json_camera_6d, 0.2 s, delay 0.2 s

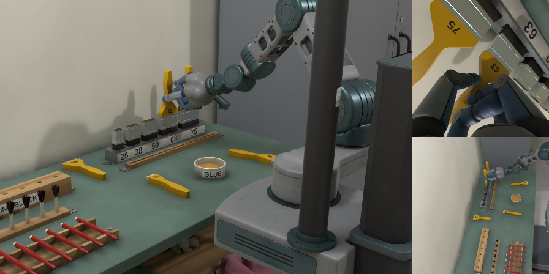R -105 -120 1781, -76 16 64, -60 22 -77, 11, tips 0 -14 158, -15 0 128, 0 16 160, 23 0 97. Base. Camera 615, 2 -95 -33
{"arm": {"position": [-0.105, -0.120, 1.781], "rotation": [0.258, 0.964, 0.070, -0.602, 0.217, -0.769], "gripper": 0.011, "thumb": [0.000, -0.014, 0.158], "index": [-0.015, 0.000, 0.128], "middle": [0.000, 0.016, 0.160], "ring": [0.023, 0.000, 0.097]}, "base": [0.000, 0.000, 0.000]}

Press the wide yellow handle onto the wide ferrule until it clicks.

{"arm": {"position": [-0.105, -0.109, 1.786], "rotation": [0.261, 0.963, 0.067, -0.602, 0.217, -0.769], "gripper": 0.000, "thumb": [0.000, -0.004, 0.153], "index": [-0.018, 0.000, 0.125], "middle": [0.000, 0.000, 0.152], "ring": [0.024, 0.000, 0.098]}, "base": [0.000, 0.000, 0.000]}
